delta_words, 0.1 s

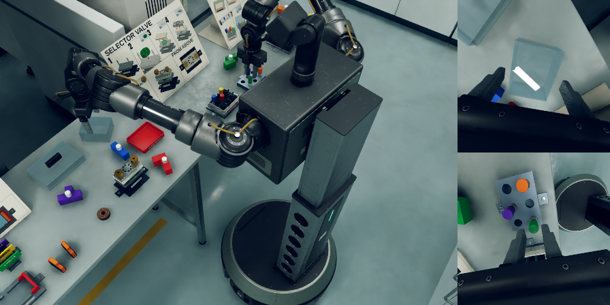R 87 1163 1257, 0 100 0, 80 0 -60, 27. L -506 1171 1015, 0 100 0, 4 0 100, 94. Base. Camera 1251, 0 80 59, 100 0 0

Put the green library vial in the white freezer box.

R left 1 down 1 near 1 tipaway 0 L near 1 B500500500
